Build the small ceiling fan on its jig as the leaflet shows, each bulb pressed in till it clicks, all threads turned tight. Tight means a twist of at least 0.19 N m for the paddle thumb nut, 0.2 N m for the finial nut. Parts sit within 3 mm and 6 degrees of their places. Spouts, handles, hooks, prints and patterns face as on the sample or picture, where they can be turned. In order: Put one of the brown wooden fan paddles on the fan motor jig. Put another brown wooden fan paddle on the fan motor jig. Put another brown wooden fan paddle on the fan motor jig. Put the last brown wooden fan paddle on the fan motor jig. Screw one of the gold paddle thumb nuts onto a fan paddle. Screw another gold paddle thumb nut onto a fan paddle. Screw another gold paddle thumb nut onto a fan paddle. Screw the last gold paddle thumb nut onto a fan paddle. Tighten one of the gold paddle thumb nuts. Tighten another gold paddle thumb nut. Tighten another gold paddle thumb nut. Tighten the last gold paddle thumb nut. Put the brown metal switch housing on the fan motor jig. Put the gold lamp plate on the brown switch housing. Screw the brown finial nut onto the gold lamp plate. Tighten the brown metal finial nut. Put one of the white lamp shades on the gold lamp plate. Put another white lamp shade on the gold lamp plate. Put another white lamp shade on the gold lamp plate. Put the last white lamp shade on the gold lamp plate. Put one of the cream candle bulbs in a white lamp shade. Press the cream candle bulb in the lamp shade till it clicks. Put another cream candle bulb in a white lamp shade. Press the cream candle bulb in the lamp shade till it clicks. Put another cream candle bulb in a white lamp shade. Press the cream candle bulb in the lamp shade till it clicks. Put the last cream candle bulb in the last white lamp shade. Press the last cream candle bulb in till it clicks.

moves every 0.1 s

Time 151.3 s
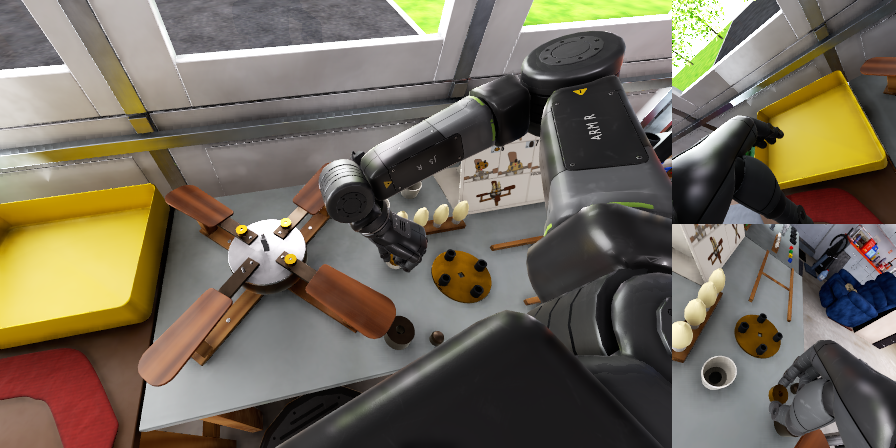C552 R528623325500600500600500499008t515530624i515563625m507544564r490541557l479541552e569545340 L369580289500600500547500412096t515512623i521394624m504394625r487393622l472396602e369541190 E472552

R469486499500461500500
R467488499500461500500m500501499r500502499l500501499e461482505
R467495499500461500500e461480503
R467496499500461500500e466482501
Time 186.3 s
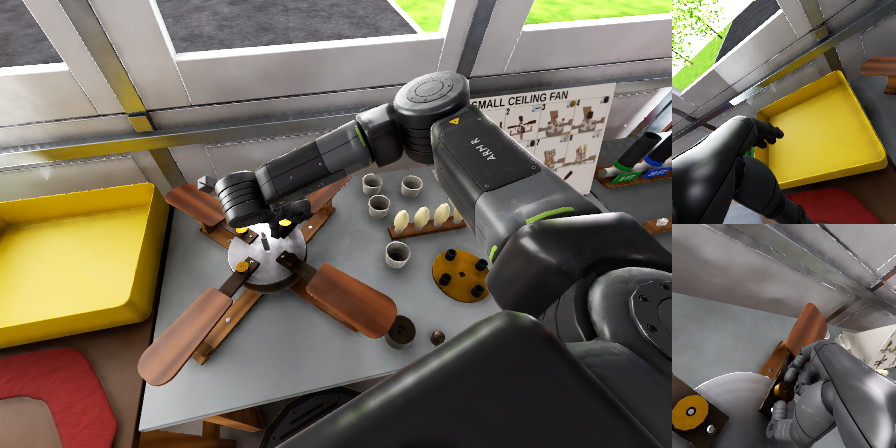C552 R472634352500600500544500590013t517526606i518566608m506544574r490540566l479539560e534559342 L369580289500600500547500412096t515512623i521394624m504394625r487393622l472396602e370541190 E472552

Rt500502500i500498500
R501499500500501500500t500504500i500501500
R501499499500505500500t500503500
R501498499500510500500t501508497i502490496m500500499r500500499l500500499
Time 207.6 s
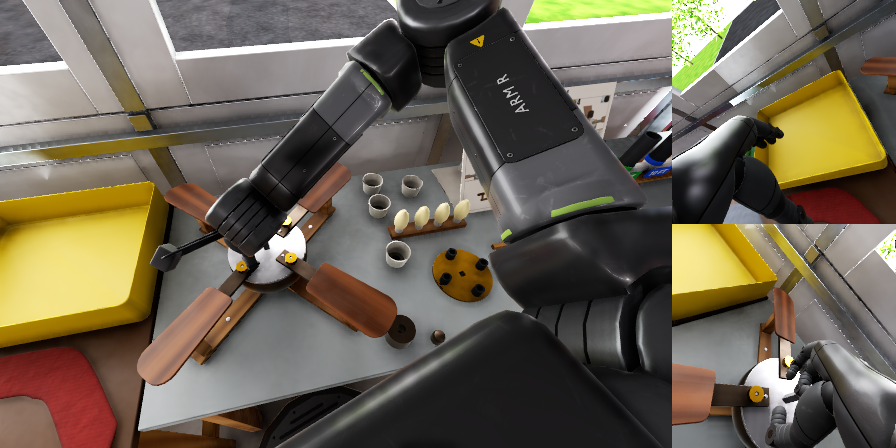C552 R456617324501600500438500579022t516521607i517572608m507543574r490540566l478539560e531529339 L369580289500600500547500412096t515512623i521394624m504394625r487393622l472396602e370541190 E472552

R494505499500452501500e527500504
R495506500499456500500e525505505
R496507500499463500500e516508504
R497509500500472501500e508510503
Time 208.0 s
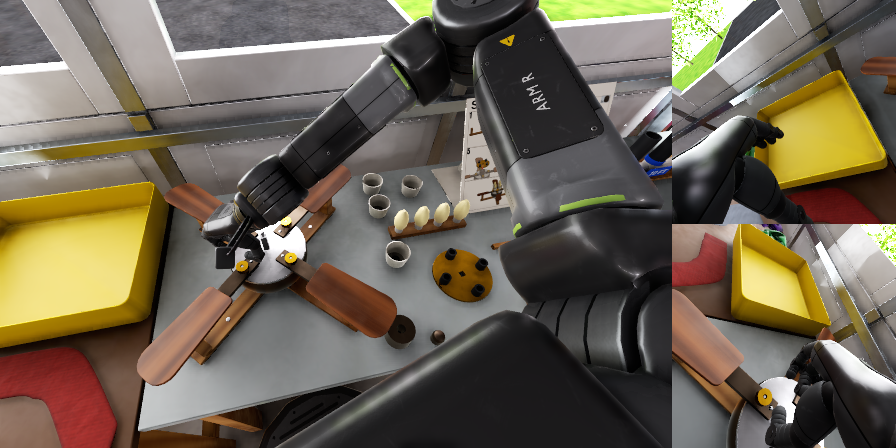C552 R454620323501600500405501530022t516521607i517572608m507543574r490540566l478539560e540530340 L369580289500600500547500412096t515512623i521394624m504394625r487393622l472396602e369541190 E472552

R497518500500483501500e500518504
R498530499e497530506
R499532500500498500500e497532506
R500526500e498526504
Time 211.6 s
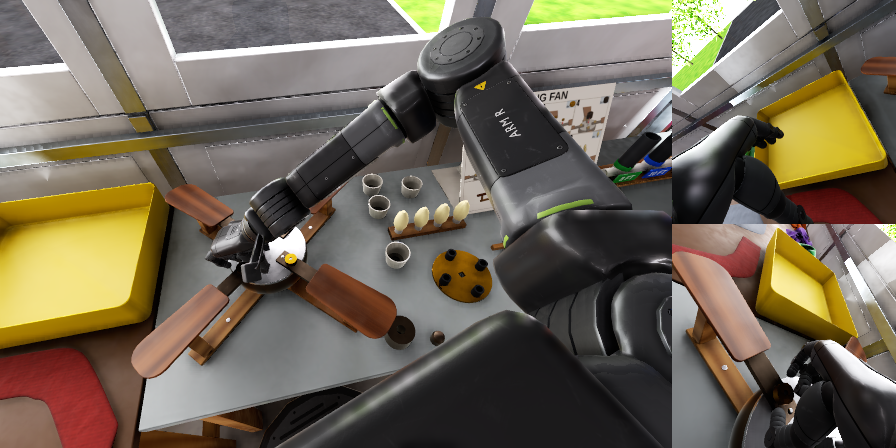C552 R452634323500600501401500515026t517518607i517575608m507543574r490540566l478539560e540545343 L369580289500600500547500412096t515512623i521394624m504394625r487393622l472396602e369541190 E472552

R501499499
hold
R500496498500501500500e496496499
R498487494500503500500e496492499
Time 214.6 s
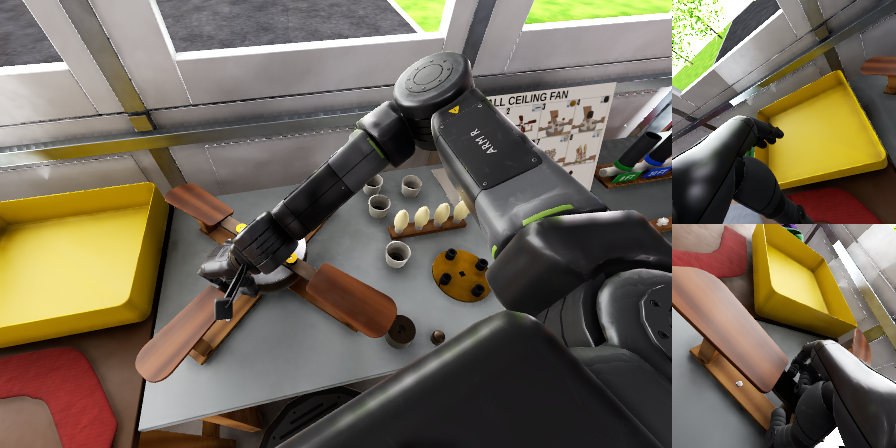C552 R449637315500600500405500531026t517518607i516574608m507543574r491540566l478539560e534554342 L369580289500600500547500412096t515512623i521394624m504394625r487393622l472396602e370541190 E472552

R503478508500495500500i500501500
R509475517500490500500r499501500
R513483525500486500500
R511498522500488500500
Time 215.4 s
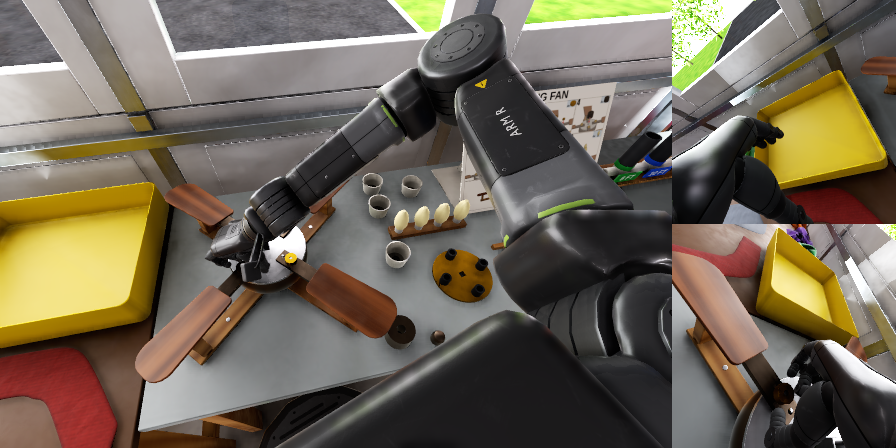C552 R453634323500600500401500515026t517518607i516575607m507543574r490540566l478539560e540544342 L369580289500600500547500412096t515512623i521394624m504394625r487393622l472396602e370541190 E472552

hold
hold
R502499499500502501500t500505499i500495500
R502499499500505501500
R502499499500508500500
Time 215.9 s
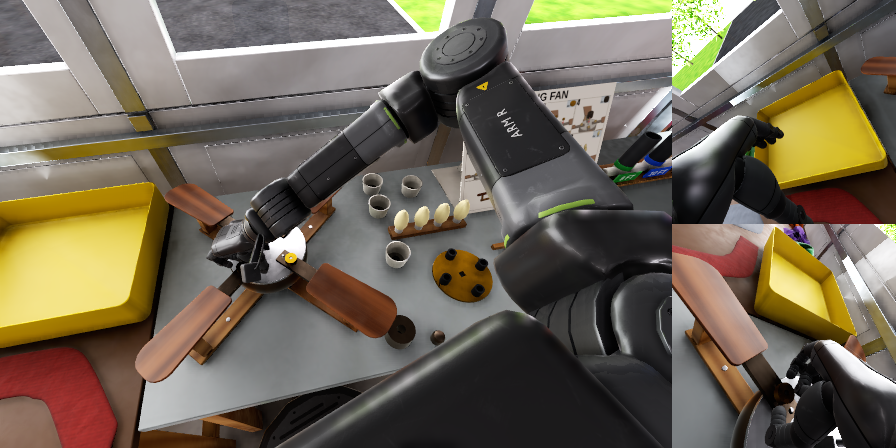C552 R453634323500600500402500518021t517522606i517571607m507543574r490540566l478539560e541546343 L369580289500600500547500412096t515512623i521394624m504394625r487393622l472396602e370541190 E472552

R502499500500509500500t500502500i500495500
R501499500500508500500
R501499500500507500500i500495500
R501499500t501503500i501495500
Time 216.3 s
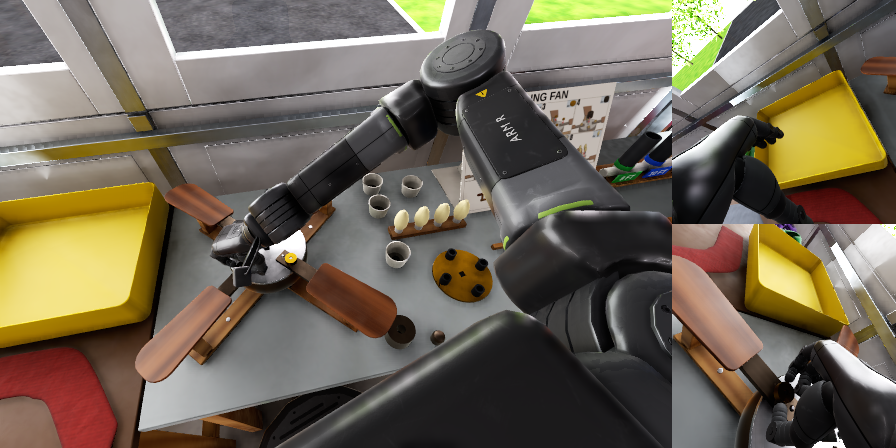C552 R453634323500600500404500528016t517524606i517567608m507543574r490540566l478539560e542548343 L369580289500600500547500412096t515512623i521394624m504394625r487393622l472396602e370541190 E472552

R502500499500502500500i501495500
Rt501504500i501495500
R501499499500502500500t500504500i499500500
R501498500500507500500t500504500i500501500
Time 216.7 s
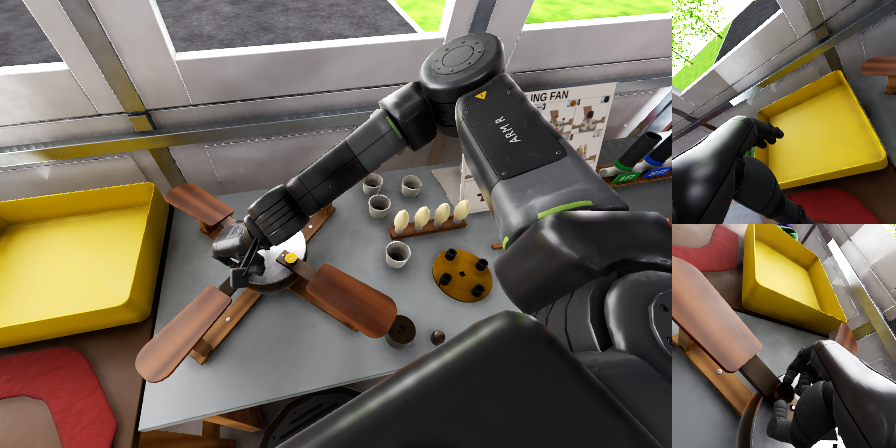C552 R453634323500600500405500531011t518527607i518563608m507543574r490540566l478539560e542549343 L369580289500600500547500412096t515512623i521394624m504394625r487393622l472396602e370541190 E472552

R502498499500514501500t500504498i501495497
R502499500500526501500t501513494i503484492m500500498r500500498l501501498e490512499
R501499500500537500500t503522488i505477485m500500497r500500497
R501499499500546500500t503524487i506475483m500500497l501500497
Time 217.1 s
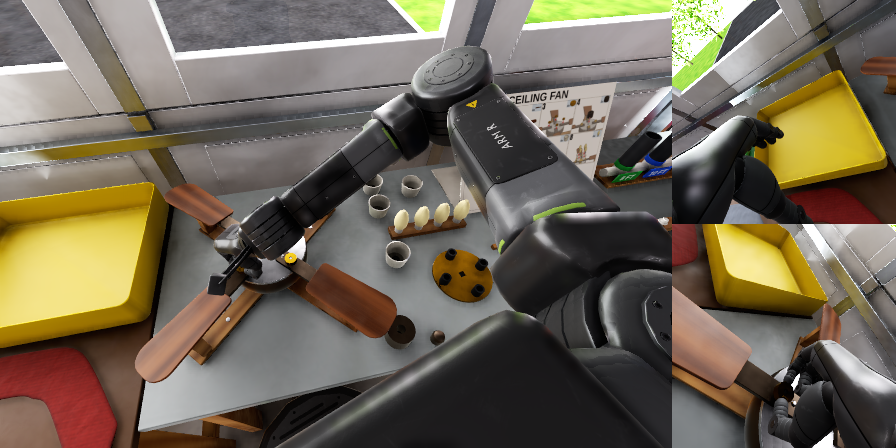C552 R453633323500600500419500559009t518529606i518563608m507543572r490540564l479539558e538553343 L369580289500600500547500412096t515512623i521394624m504394625r487393622l472396602e369541190 E472552

R501499499500550500500t503525486i506474483m500500497r500500497l501500497
R501499499500553500500i506474482m500500497r500500497
R501500499500554500500m500500497r500500497l500500498
R501500499500554500500t503526485m500500497r500500497l500500498
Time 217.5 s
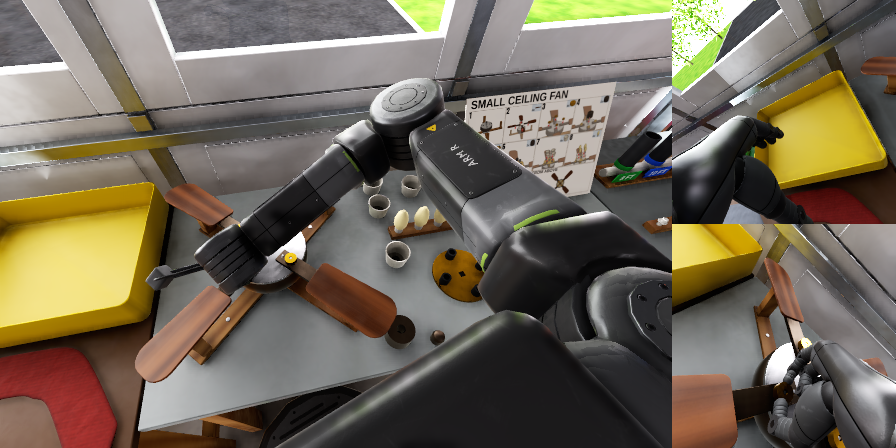C552 R453633323500600500476500597009t518529607i518563609m507543568r490540561l479539555e524562339 L369580289500600500547500412096t515512623i521394624m504394625r487393622l472396602e369541190 E472552

R501500499500554500500e460515483
R501500499499553500500m500500497r500501497l500501498e458496483
R501500499499553500500e458480483
R501500499500553499500e462475483
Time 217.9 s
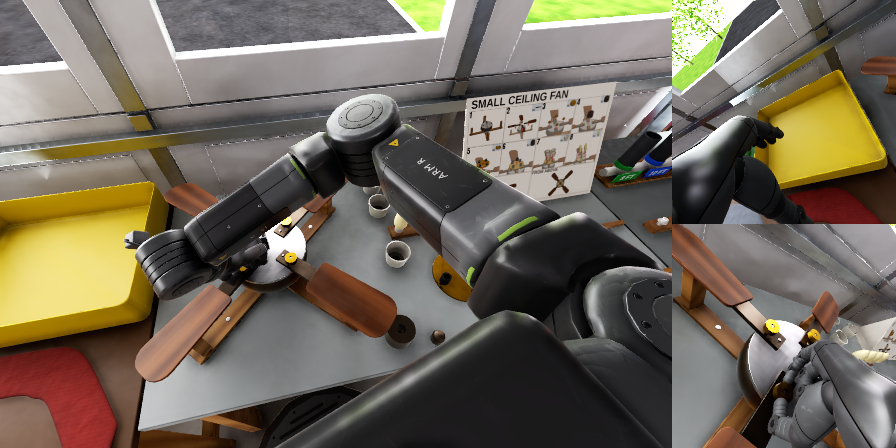C552 R454633323499600500546501589009t518529607i518563609m507543565r490541558l479540553e509562333 L369580289500600500547500412096t515512623i521394624m504394625r487393622l472396602e370541190 E472552

R500500499500552500500t503525484m500501498r500501499l500501498
R500500499500545500500e487518489
R501500500499538500500
R501500500499533500500m500501499r499501499l500501499e496521493
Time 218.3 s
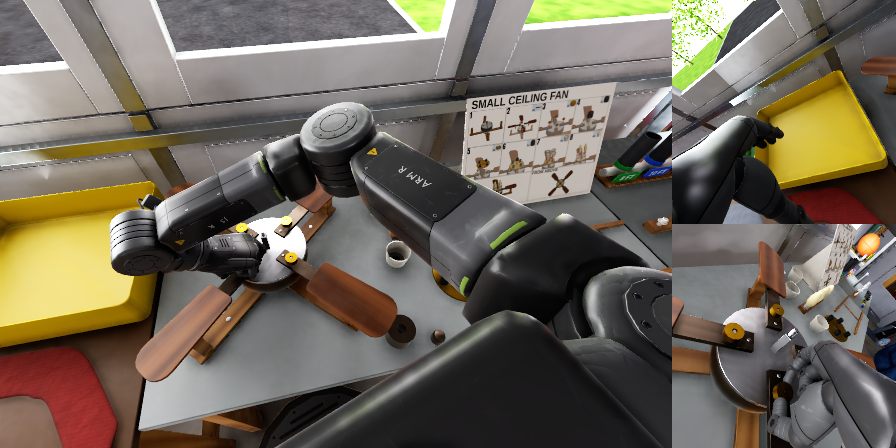C552 R454633323500600500589500546009t518530607i518563609m507544563r490542557l478541551e503564329 L370580290500600500547500412096t515512623i521394624m504394625r487393622l472396602e370540190 E472552

R501500500500531500500
R501500500500531501500e496507496
R501500500500531501500
R501500501500531501500
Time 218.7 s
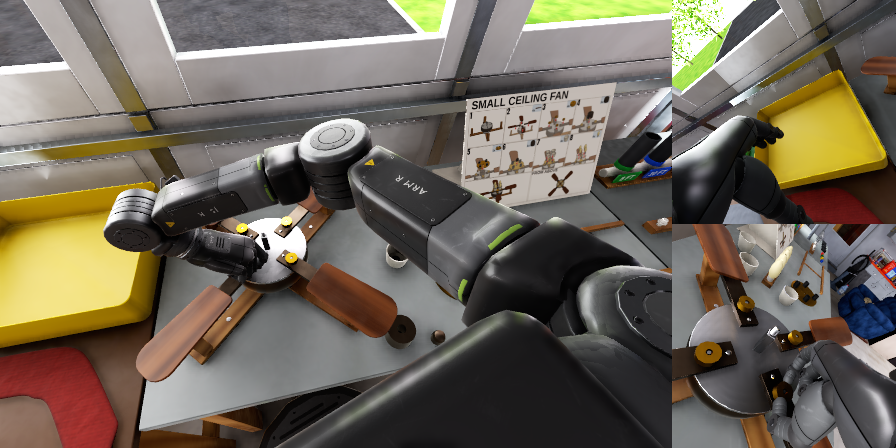C552 R454633323500600500600500506009t519530607i518563609m507545563r490542556l478542551e502568327 L370580290500600500547500412096t515512623i521394624m504394625r487393622l472396602e370541190 E472552

R501500501500532500500
R501500501500532500500
R501500500500531500500
R501500500500531501500e506500504
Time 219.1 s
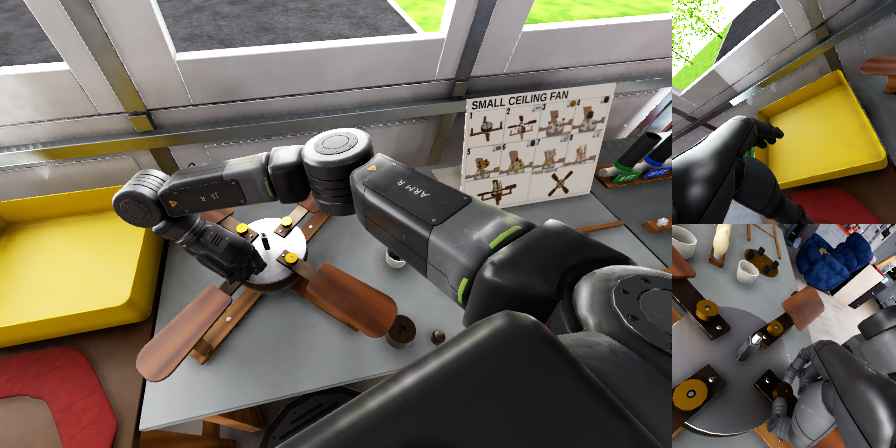C552 R453633323500600500593500464009t519530607i518563609m507545563r490542556l478542551e503571327 L370580290500600500547500412096t515512623i521394624m504394625r487393622l472396602e370541190 E472552

R502500500500531501500e507494507
R502500500500531501500e509491509
R502500500500531500500
R502500500500531500500
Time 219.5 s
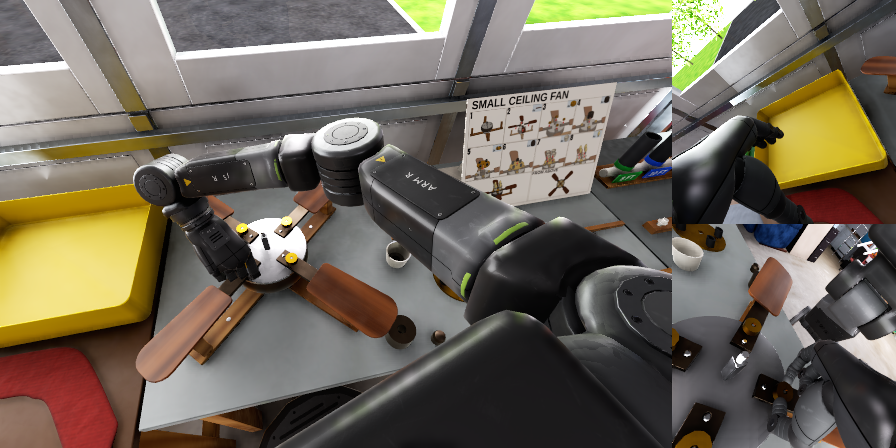C552 R453633322500600500571500429009t519530607i518563609m507545563r490542556l478542551e507569330 L370580289500600500547500412096t515512623i521394624m504394625r487393622l472396602e370541190 E472552

R502500500500531500500
R502500500500531501500
R502500500500531501500
R502500500500531501500
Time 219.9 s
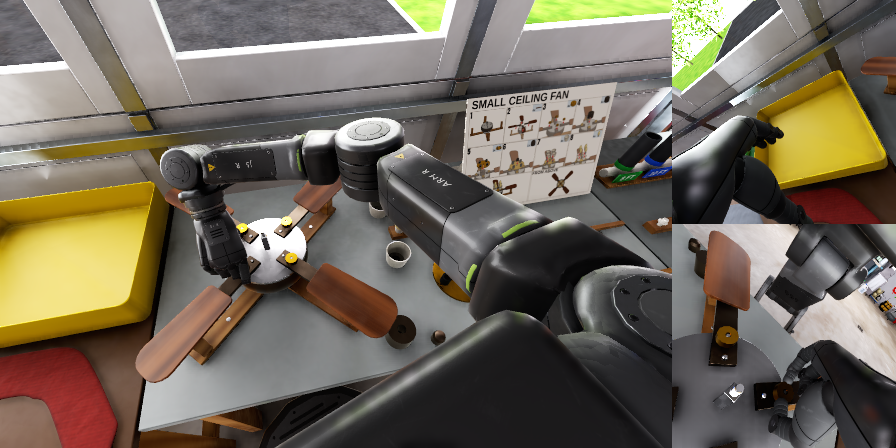C552 R453633323500600500536500407009t517530607i518563609m507545563r490542556l478542551e514571333 L370580289500600500547500412096t515512623i521394624m504394625r487393622l472396602e370541190 E472552

R501500500500531501500
R501500500500532501500
R501500500500530501500
R501500500500523501500
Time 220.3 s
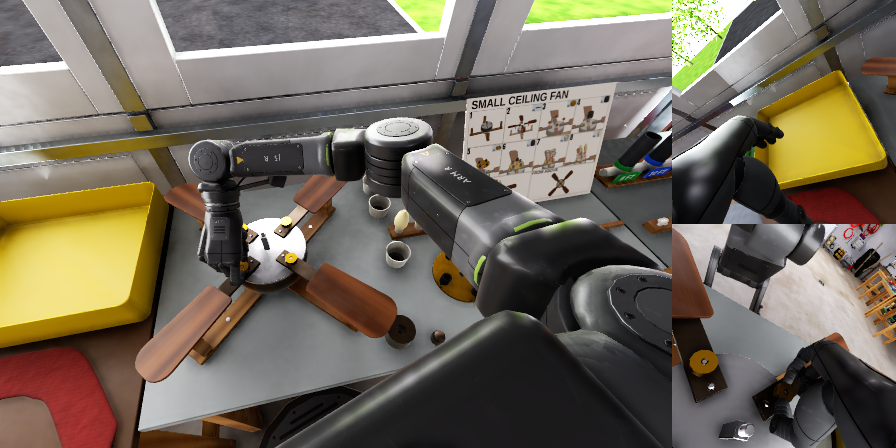C552 R453633323500600500496500400009t516530607i518563609m507545563r490542556l478542551e524572337 L369580289500600500547500412096t515512623i521394624m504394625r487393622l472396602e370541190 E472552

R501500499500517500500
R501500499500513500500
R501500499500511501500
R501500499501511501500
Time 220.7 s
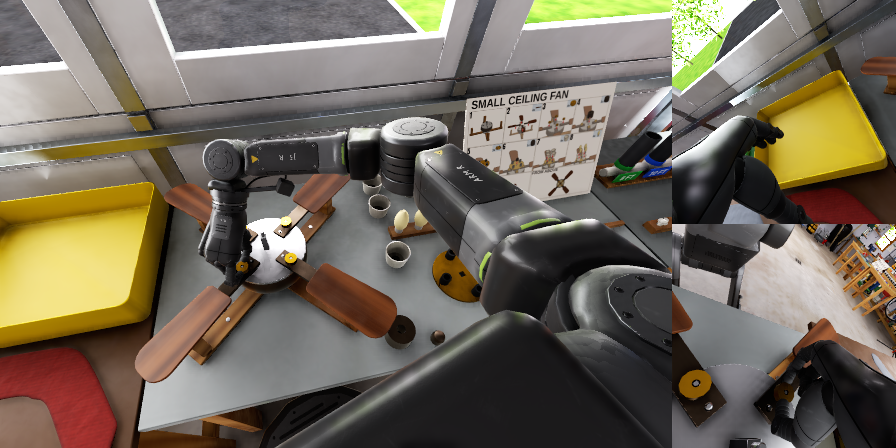C552 R453633323500600499477499403009t515530607i518563609m507545563r490542556l478542551e530573338 L369580289500600500547500412096t515512623i521394624m504394625r487393622l472396602e370541190 E472552

R501500499501510501500
R500500499500507500500
hold
hold
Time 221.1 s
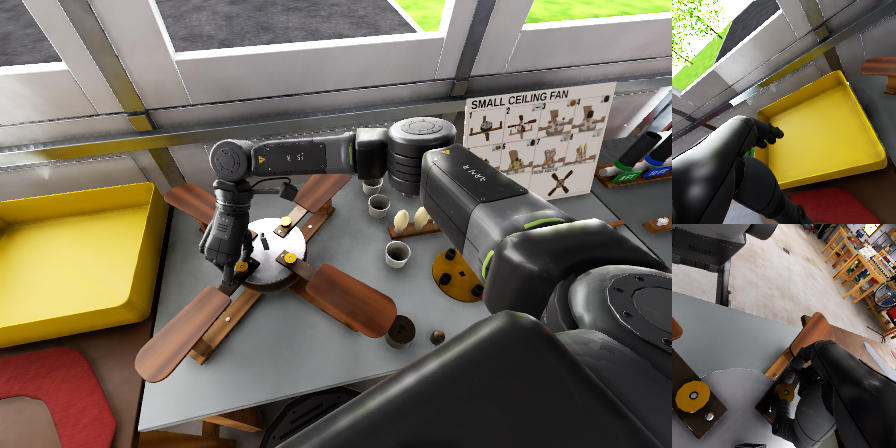C552 R453633323500600499469499405009t514530607i518563609m507545563r490542556l478542551e532573338 L369580289500600500547500412096t515512623i521394624m504394625r487393622l472396602e369541190 E472552

R501499500500500500500
hold
hold
hold
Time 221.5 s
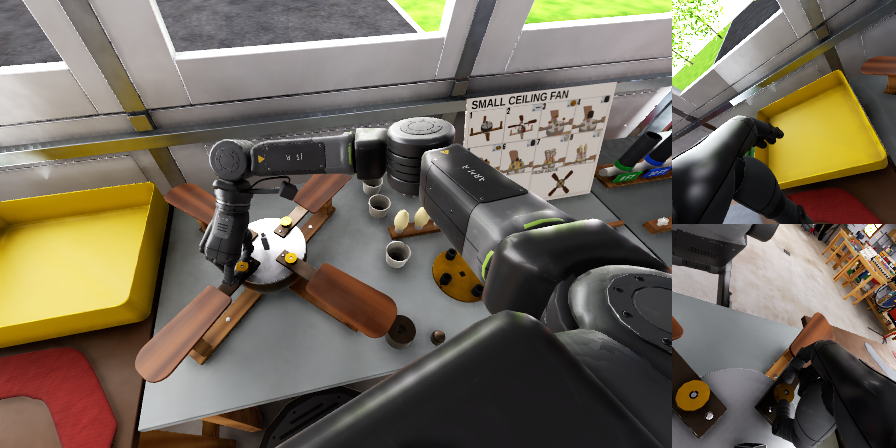C552 R453633323501600499470499405009t514530607i518563609m507545563r490542556l478542551e532573338 L369580289500600500547500412096t515512623i521394624m504394625r487393622l472396602e370541190 E472552

hold
Rt505516492i503482490
Rt501503499i500496499
Rt501499500i501501500
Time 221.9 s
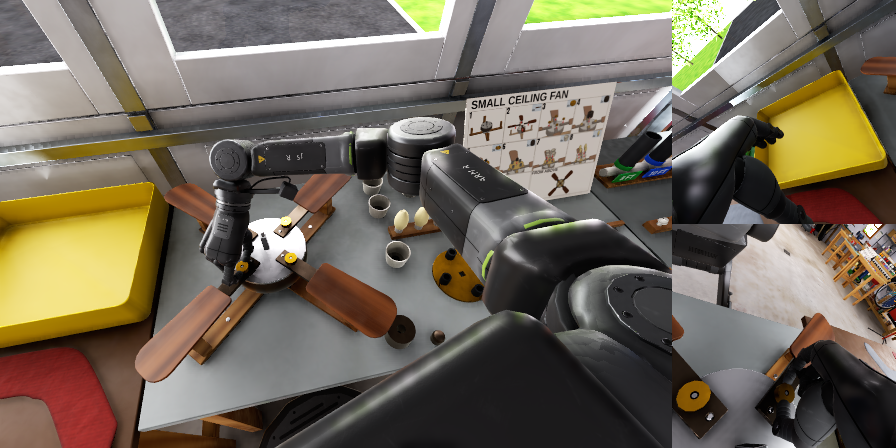C552 R453633323500600499470499405010t513529608i518563610m507545563r490542556l478542551e532573339 L369580289500600500547500412096t515512623i521394624m504394625r487393622l472396602e369541190 E472552

R500499500t501498500i501502500
Rt500498500i500503500
Rt500497500i500503500
Rt500493500i499507499m500499503r500499502l501499502
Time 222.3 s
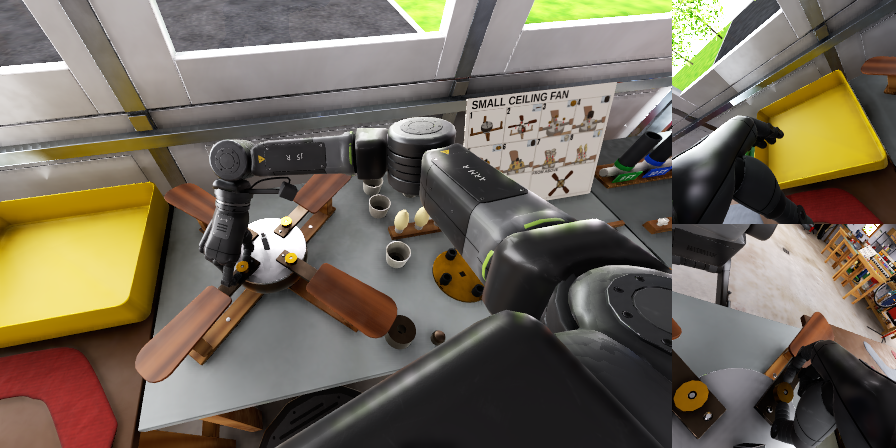C552 R453633323500600499469499405015t514526608i518567610m507545563r490542556l478542551e532573338 L369580289500600500547500412096t515512623i521394624m504394625r487393622l472396602e370541190 E472552

Rt500490499i498510498m500499506r500499504l500499503
Rt502493499l501498506
Ri499504499m500500506r500499506l500499504
Rm500500506
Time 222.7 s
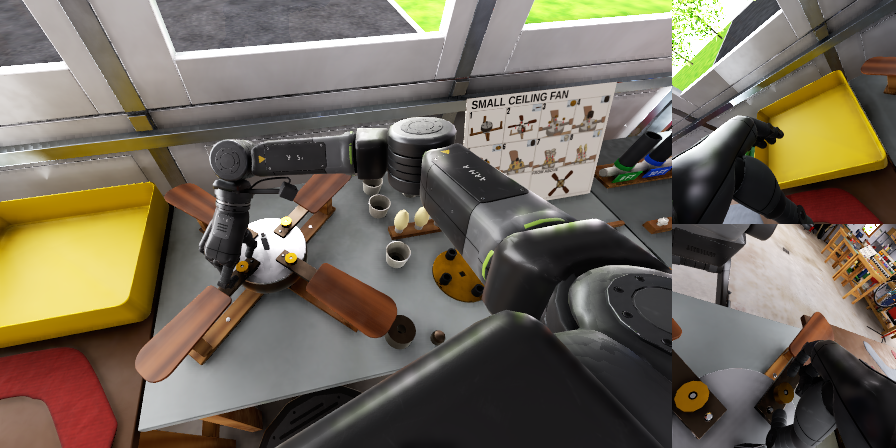C552 R453633323500600499469499405027t515518607i516576608m507544570r490541562l478540556e532573339 L369580289500600500547500412096t515512623i521394624m504394625r487393622l472396602e370541190 E472552

Rr500499505l500500502
Rt501500500r500500502
Rr500500502
Rl501500501
Rl501500501
R502494499
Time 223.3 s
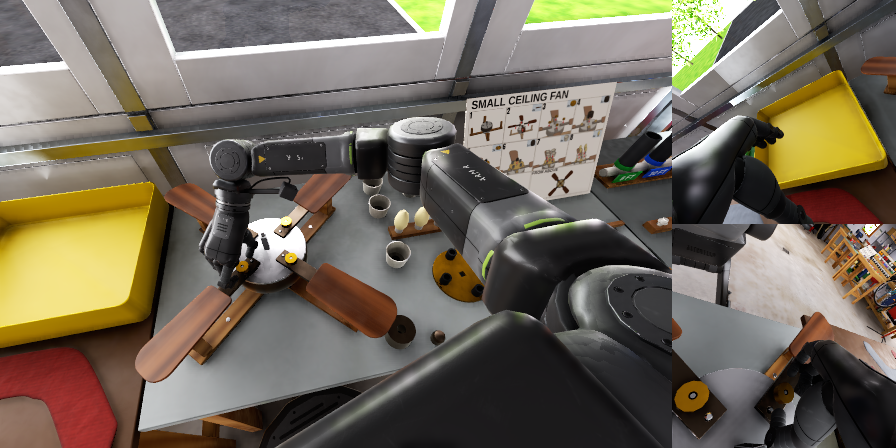C552 R453633323500600499469499405027t516518607i516576608m507544574r490540566l479540558e532573339 L369580289500600500547500412096t515512623i521394624m504394625r487393622l472396602e370541190 E472552

R502483499l500499501
R501472500
R501467500
R502468500
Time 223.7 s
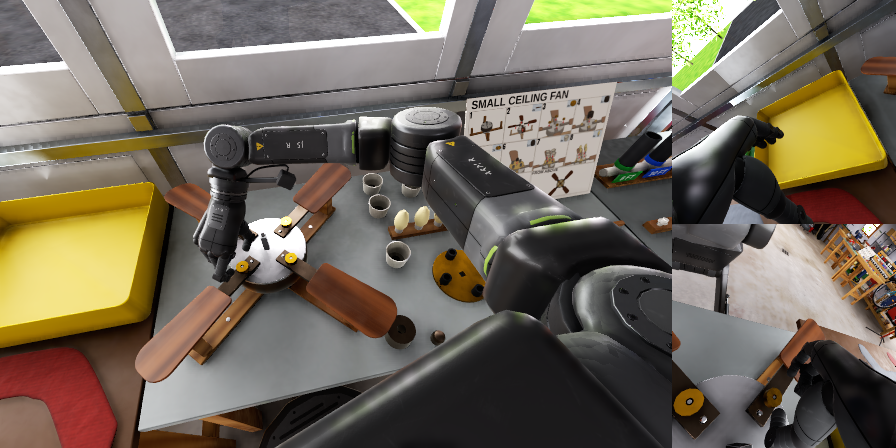C552 R453625323500600499469499405027t516518607i516576608m507544574r490540566l478539559e533569340 L369580289500600500547500412096t515512623i521394624m504394625r487393622l472396602e370541190 E472552

R502473500
R501481499m499500501
R501490500
R501496499
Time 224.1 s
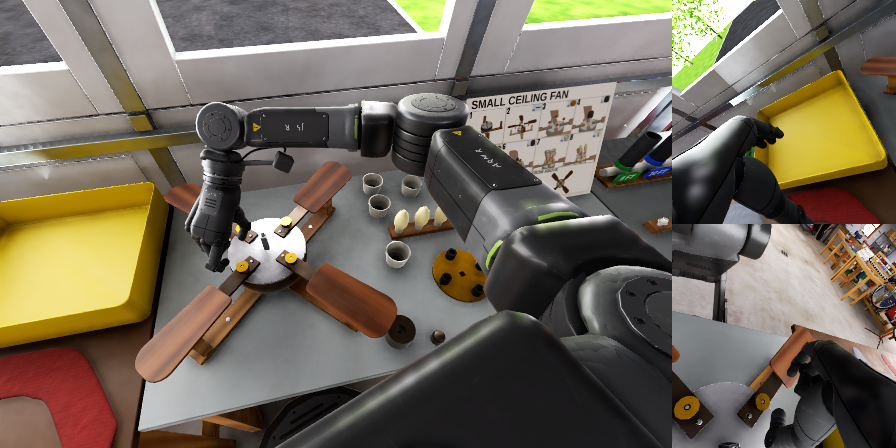C552 R453617323500600499469499405027t516518607i516576608m506544574r490540566l478539559e533565341 L369580289500600500547500412096t515512623i521394624m504394625r487393622l472396602e370541190 E472552

hold
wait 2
Rt500499502i499502504
Rt501493511i498510513
Rt501483516i498521516
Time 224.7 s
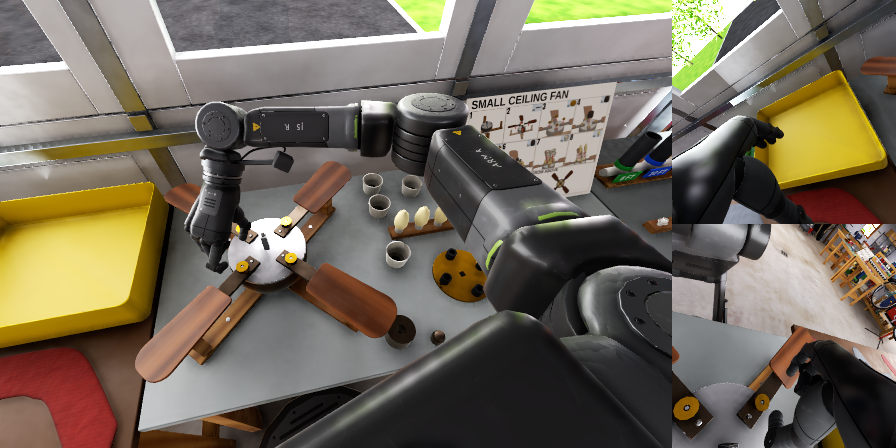C552 R453617323500600499469499405035t517514614i515583618m506544574r490540566l478539559e533565341 L369580289500600500547500412096t515512623i521394624m504394625r487393622l472396602e370541190 E472552

Rt500474513i500522511
Rt499477506i501517503
Rt499488501i501509500
Rt498495499
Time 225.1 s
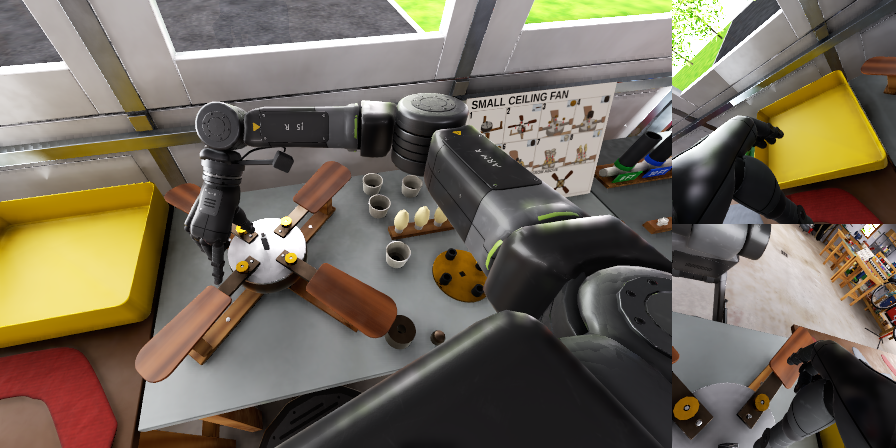C552 R453617323500600499469499405071t516489623i515605624m506544574r490540566l478539559e533565341 L369580289500600500547500412096t515512623i521394624m504394625r487393622l472396602e370541190 E472552

hold
R502499500t499502501i500498501
R513500496501499502500t500509501i500494501
R528501492501498503500t500511501i500488501
R546502486502496507500t500511501i500490501
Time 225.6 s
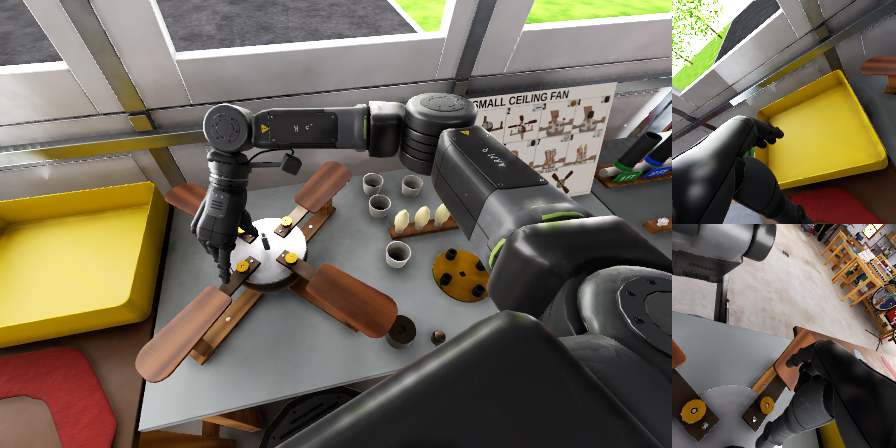C552 R458617321499600500470500405061t515494624i515597625m506544574r490540566l478539559e539565341 L369580289501600500547500412096t515512623i521394624m504394625r487393622l472396602e370541190 E472552

R558503483503493511500t500509502i500491502m501500499r500500499
R565503480504491514500t500494499i500499500m501500500r501500500
R568504479504490515500t500496498i500498499r501500500
R567504479503490516500t500498499i500501499r500500501
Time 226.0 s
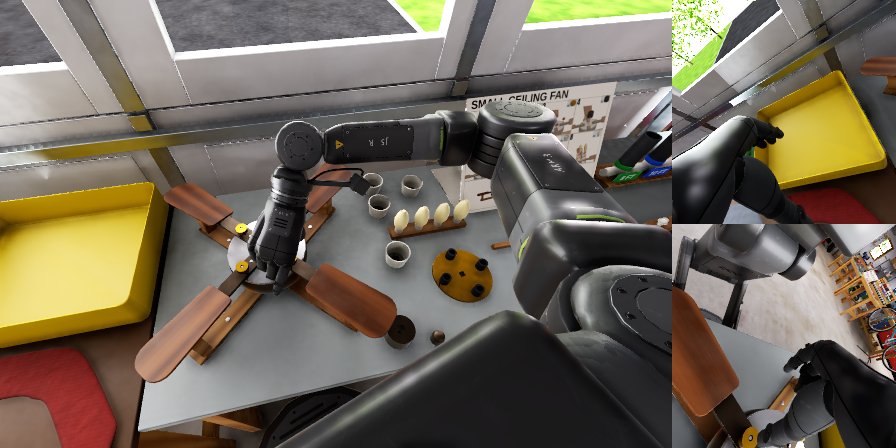C552 R480619314481598504480500402056t515497625i515591626m507544574r491540566l478539559e567567339 L369580289500600500547500412096t515512623i521394624m504394625r487393622l472396602e369541190 E472552

R567505479502490516500t500505499i500500499
R567504479501490515500t500503500
R567505480501490515500t500503500
R566507481501490515500t500510501i500489501m500500499r500500499
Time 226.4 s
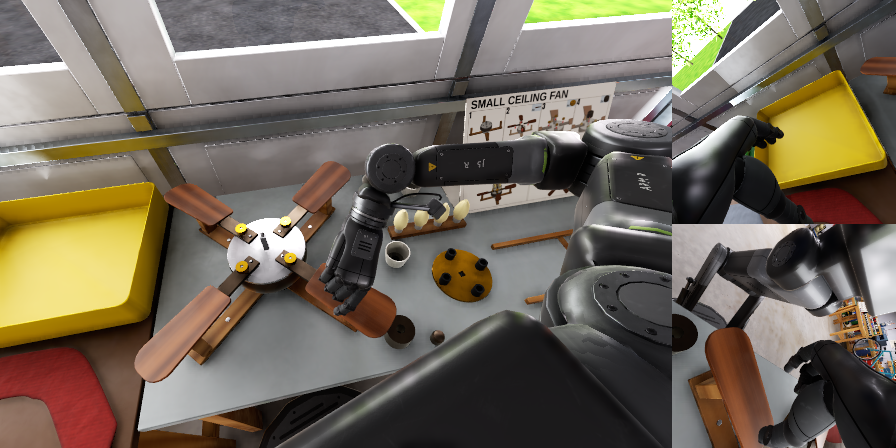C552 R505620306460592503493500400051t515501625i515590625m507544574r490540566l478539559e598565324 L369580289500600500547500412096t515512623i521394624m504394625r487393622l472396602e369541190 E472552

R565511481500490515500t500502500i500500501m499500500
R560519482500491514500i500502500
R554528485499492512500
R537535490500495507500
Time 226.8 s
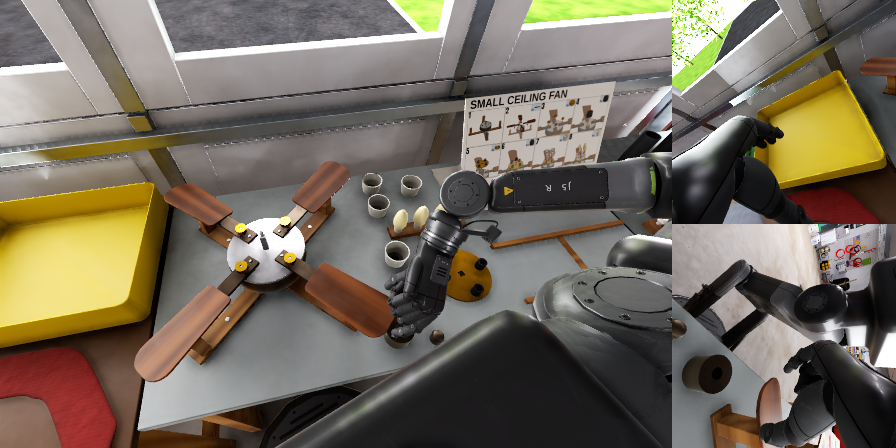C552 R528627299443582498505501400048t515504625i515590625m506544574r490540566l478539559e616554304 L369580289500600500547500412096t515512623i521394624m504394625r487393622l472396602e369541190 E472552

R520539496500497503500
R507535499
R501528501
R500516501
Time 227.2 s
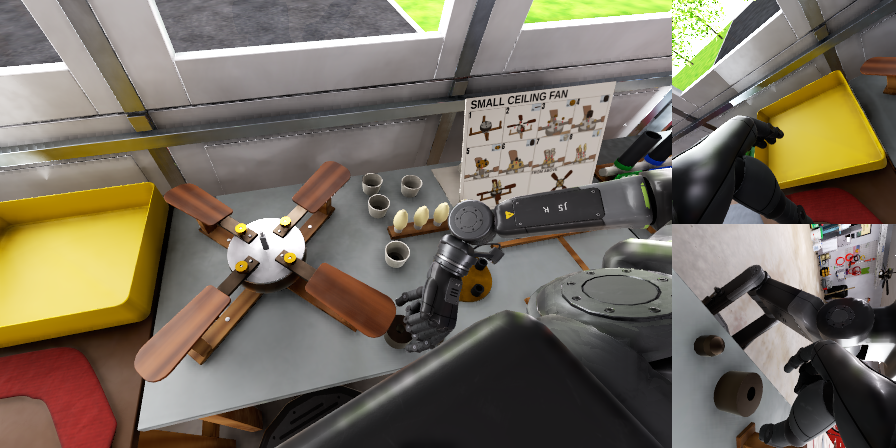C552 R533640298441580496507501400049t515503625i515590625m506544574r490540566l478539559e616556304 L369580289500600500547500412096t515512623i521394624m504394625r487393622l472396602e369541190 E472552

hold
R500501500
hold
hold
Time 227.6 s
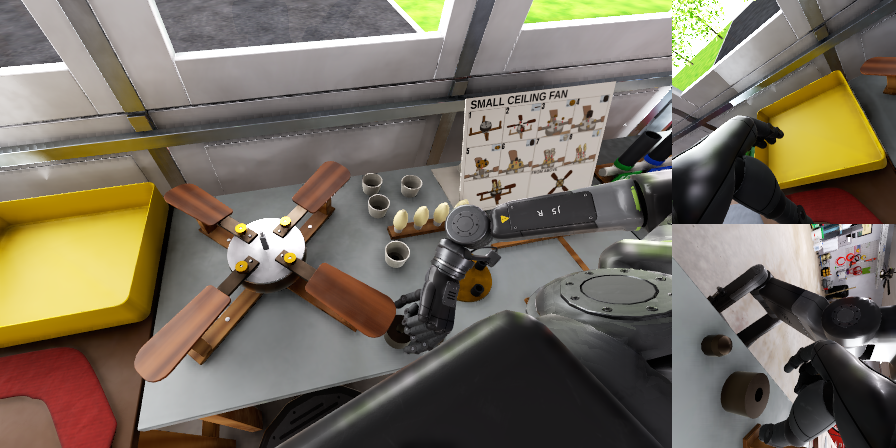C552 R533642298441581496507501400049t515503625i515590625m506544574r490540566l478539559e615557305 L369580289500600500547500412096t515512623i521394624m504394625r487393622l472396602e369541190 E472552

hold
hold
R499499501
R498499502
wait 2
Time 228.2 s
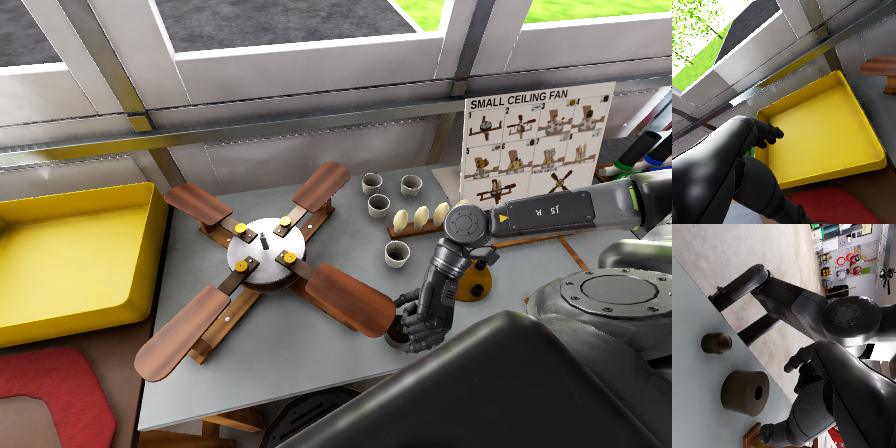C552 R533642298441581496508501400049t515503625i515590625m506544574r490540566l478539559e615557306 L369580289500600500547500412096t515512623i521394624m504394625r487393622l472396602e369541190 E472552

hold
R501507501
R501514501
R501518501499499499500
R501516501
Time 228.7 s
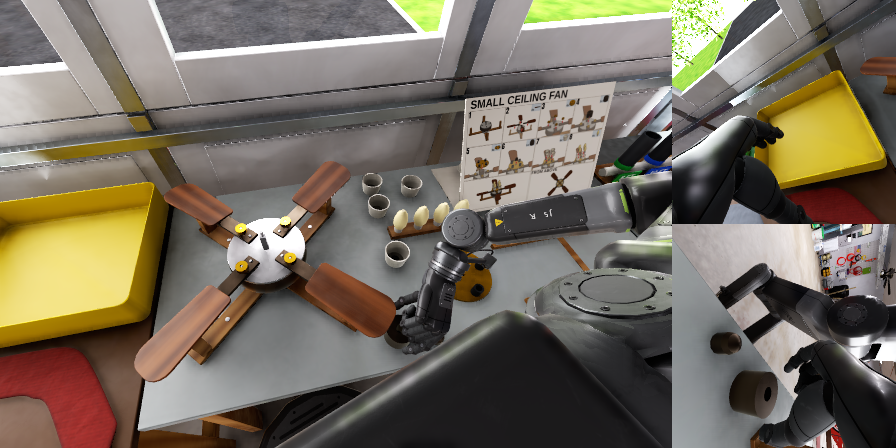C552 R533647299441581496508500400049t515503625i515590625m506544574r490540566l478539559e614560307 L369580289500600500547500412096t515512623i521394624m504394625r487393622l472396602e369541190 E472552

R501513501
R500510500
hold
R500502500
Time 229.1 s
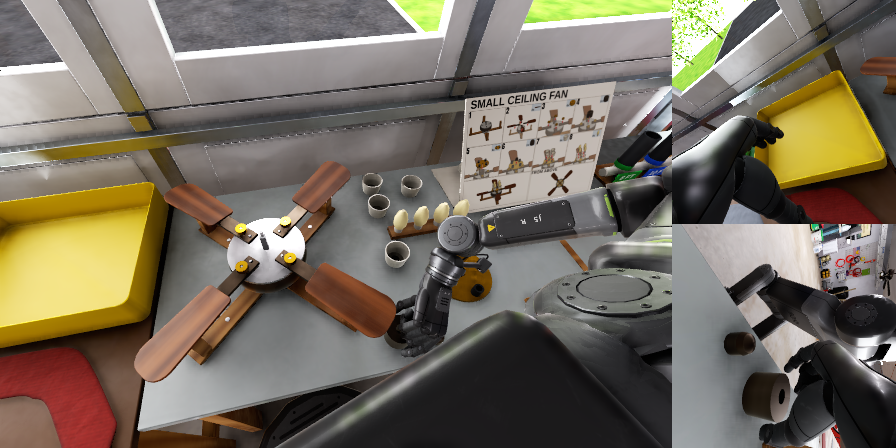C552 R533651298441581495508500400049t515503625i515590625m506544574r490540566l478539559e613562308 L369580289500600500547500412096t515512623i521394624m504394625r487393622l472396602e369541190 E472552

hold
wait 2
Rt500504500i500494500
Rt500509500i500488500
Rt500510500i500488500
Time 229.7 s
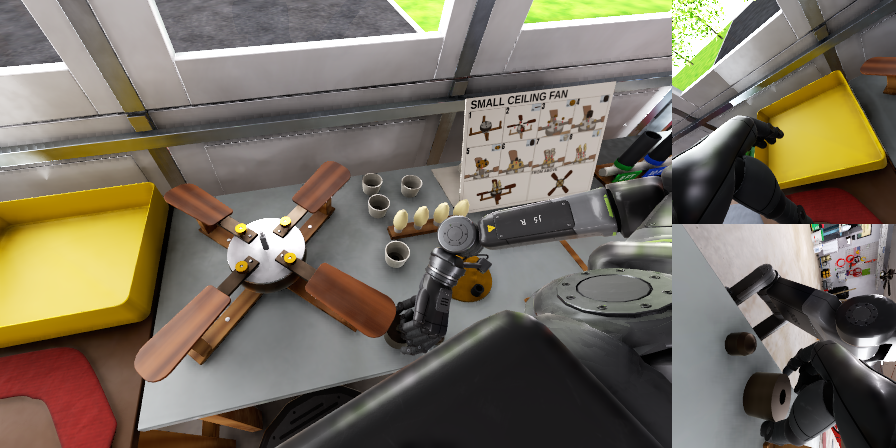C552 R533651299442581495508500400039t515509625i515582625m506544574r490540566l478539559e613562308 L369580289500600500547500412096t515512623i521394624m504394625r487393622l472396602e369541190 E472552

Rt500509500i500495500
Rt500496500i500495500
Rt500506499i501489499m501500499
Rt501518497i502479496m501500497r500500497l501501498
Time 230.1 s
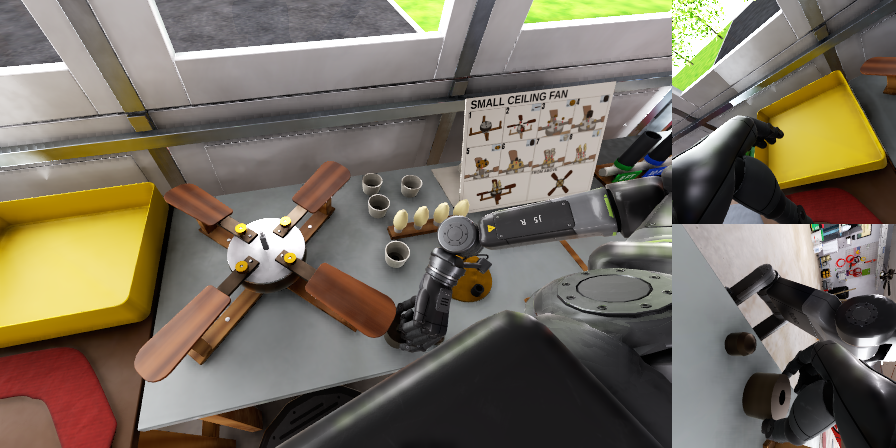C552 R533651298442581495508500400035t515510625i515576625m506544574r490540566l478539559e613562308 L369580289500600500547500412096t515512623i521394624m504394625r487393622l472396602e369541190 E472552

Rt502529494i503473493
R500492501m500500497r500500497l501501497
R500480501t501531494i503471492m500500497r500500497
R500471508500496500500t501530494m500500497l500500498
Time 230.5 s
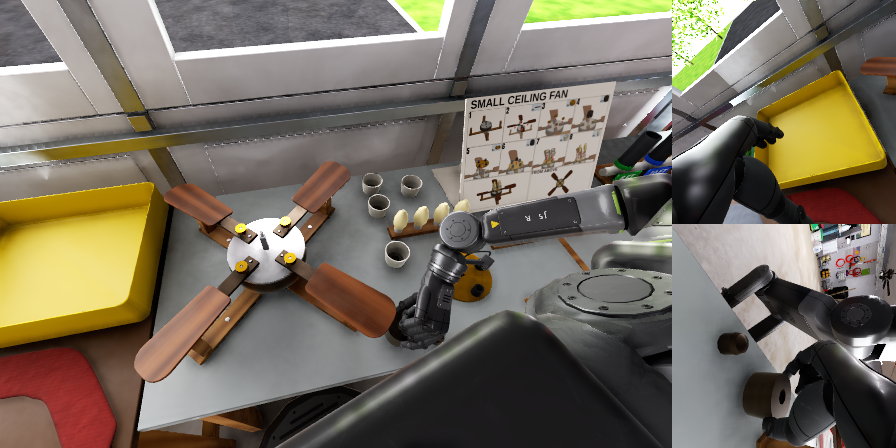C552 R533647299442581495509500400033t516512624i515576625m507544570r490540562l479540556e614561307 L369580289500600500547500412096t515512623i521394624m504394625r487393622l472396602e369541190 E472552

R500470519500488500500m500500497r500500497l500500498
R500475528500477500500m500500497l500500498
R499483530500468500500m500500497r500501497l500501498e476515528
R499489530500462500500e468518534
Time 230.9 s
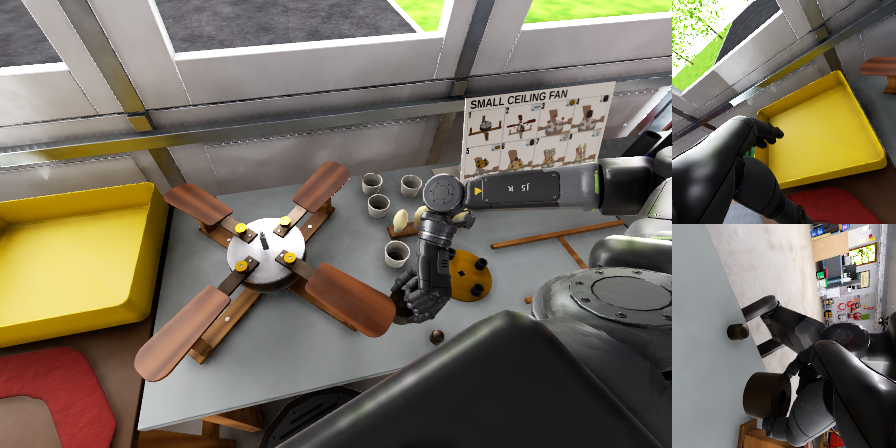C552 R534638308446581476540500408033t516512624i514576625m507544566r490540559l478541553e610562312 L369580289500600500547500412096t515512623i521394624m504394625r487393622l472396602e369541190 E472552

R498492528500460500500m500500497r500501498l500501498e463518535
R498492527500460500500e461516533
R498493526500460499500
R498494526500460499500t500530494m500501499r499501499l500501499
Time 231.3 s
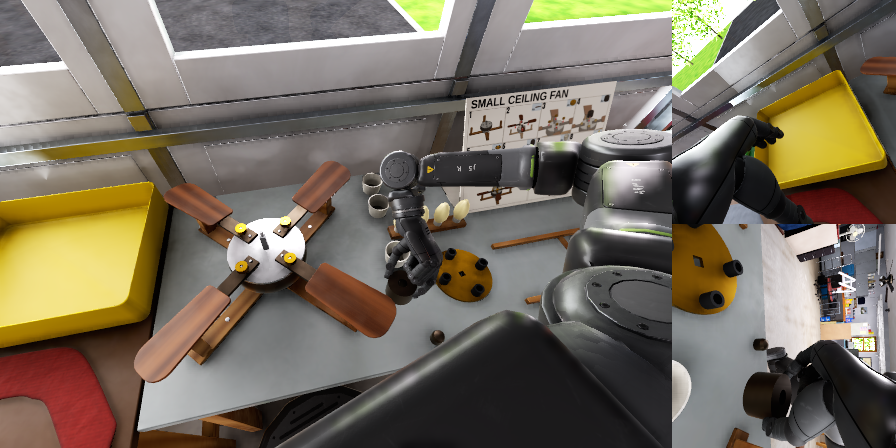C552 R534635317466581452582500442033t516512624i514576625m507544563r490541557l478541552e596568325 L369580289500600500547500412096t515512623i521394624m504394625r487393622l472396602e369541190 E472552

R497495525500460500500e458500527
R497495524500460500500e459489526
R497494525501459500500r500502499e460478525
R497495524501460500500e460475522
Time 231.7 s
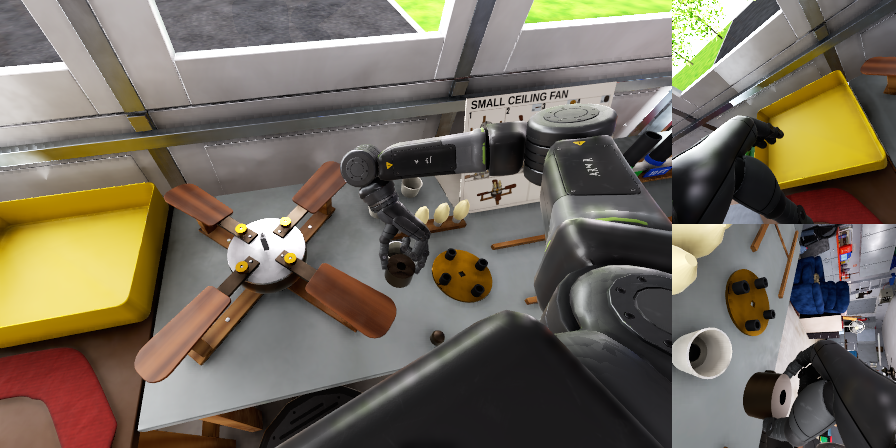C552 R534633327495581441600500492033t515512624i514576625m507545563r490543556l478542551e580565334 L369580289500600500547500412096t515512623i521394624m504394625r487393622l472396602e369541190 E472552

R496494523501460500500e461470519
R496494522501460500500e463469515
R495494522501460500500e463466512
R493493521500461500500e469472508
